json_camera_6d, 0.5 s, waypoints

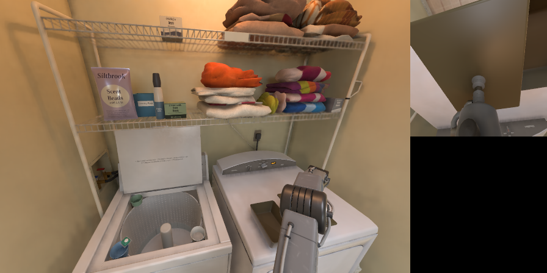R 503 358 698, -1 92 39, -98 7 -19, 0. Base. Camera 730, 0 -94 -35
{"arm": {"position": [0.503, 0.358, 0.698], "rotation": [0.203, 0.384, -0.901, -0.979, 0.074, -0.189], "gripper": 0.000}, "base": [0.000, 0.000, 0.000]}

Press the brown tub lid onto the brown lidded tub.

{"arm": {"position": [0.422, 0.362, 0.682], "rotation": [0.212, 0.382, -0.900, -0.977, 0.076, -0.198], "gripper": 0.000}, "base": [0.000, 0.000, 0.000]}
